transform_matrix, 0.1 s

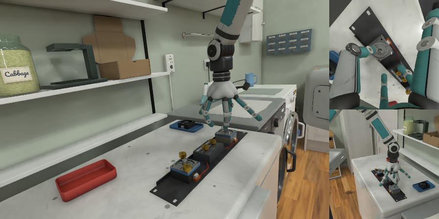R 534 102 86, -1 0 -100, -52 85 1, 74, tips 0 -45 147, 113 -37 129, 26 36 147, -26 36 146, -112 -36 129. Base. Camera -27 470 313, 94 -25 -24, -29 -95 -11
matrix: -0.854 -0.520 -0.008 0.534 -0.520 0.854 0.005 0.102 0.004 0.008 -1.000 0.086; gripper: 0.074; thumb: 0.000 -0.045 0.147; index: 0.113 -0.037 0.129; middle: 0.026 0.036 0.147; ring: -0.026 0.036 0.146; little: -0.112 -0.036 0.129
base: 0.000 0.000 0.000

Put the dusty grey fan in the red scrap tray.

matrix: -0.849 -0.528 -0.006 0.543 -0.528 0.849 -0.001 0.088 0.006 0.002 -1.000 0.081; gripper: 0.079; thumb: 0.000 -0.048 0.146; index: 0.112 -0.036 0.130; middle: 0.028 0.039 0.147; ring: -0.028 0.038 0.146; little: -0.113 -0.036 0.129
